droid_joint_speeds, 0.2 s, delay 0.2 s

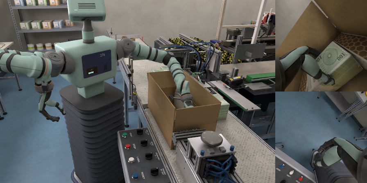R joints 63 112 -51 129 -98 98 -48, 338 -346 335, 37 53 -76, -44 -63 -65, 24, tips 12 21 104, 18 58 105, 3 58 105. L joints 44 65 -57 95 62 -29 28, 551 260 124, 23 -11 -97, -85 47 -25, 78, tips 12 9 103, 18 -81 105, 4 -82 106. Torso joints 318. Base. Camera 1029 -573 780, -65 61 -46, 68 73 0

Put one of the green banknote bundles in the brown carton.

[0.00, 0.01, 0.00, 0.01, 0.01, 0.00, 0.00, 0.70, 0.000, 0.000, 0.000, 0.000, 0.000, 0.000, 0.000, 0.000, 0.000, -0.01, 0.05, 0.02, 0.07, 0.01, -0.02, 0.03, 0.00, -0.001, 0.012, -0.002, 0.000, -0.009, 0.001, 0.000, -0.010, 0.000, 0.000, 0.000, 0.000, 0.00]
